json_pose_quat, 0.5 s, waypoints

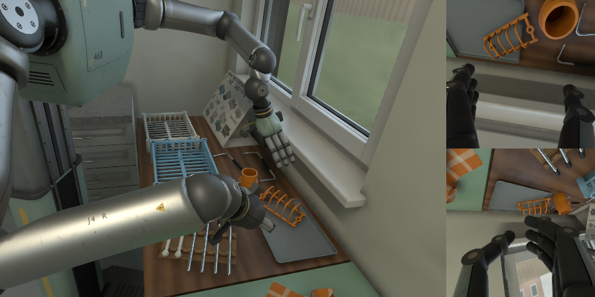R 528 -122 220, 35 65 -68, -80 58 14, 15, tips 0 -18 145, 23 15 146, 0 15 146, -23 15 146. L 573 215 211, 39 7 -92, -39 91 -10, 126, tips 0 76 145, 23 -74 147, 0 -74 147, -23 -74 147. Base. Camera 487 -660 689, -9 87 -49, 99 15 8
{"right": {"position": [0.528, -0.122, 0.220], "rotation": [0.324, -0.392, 0.828, 0.238], "gripper": 0.015, "thumb": [0.000, -0.018, 0.145], "index": [0.023, 0.015, 0.146], "middle": [0.000, 0.015, 0.146], "ring": [-0.023, 0.015, 0.146]}, "left": {"position": [0.573, 0.215, 0.211], "rotation": [0.201, -0.208, 0.957, -0.009], "gripper": 0.126, "thumb": [0.000, 0.076, 0.145], "index": [0.023, -0.074, 0.147], "middle": [0.000, -0.074, 0.147], "ring": [-0.023, -0.074, 0.147]}, "base": [0.000, 0.000, 0.000]}

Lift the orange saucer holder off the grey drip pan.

{"right": {"position": [0.528, -0.124, 0.220], "rotation": [0.324, -0.392, 0.827, 0.237], "thumb": [0.000, -0.018, 0.144]}, "left": {"position": [0.607, 0.137, 0.133], "rotation": [0.116, -0.440, 0.886, 0.091]}}
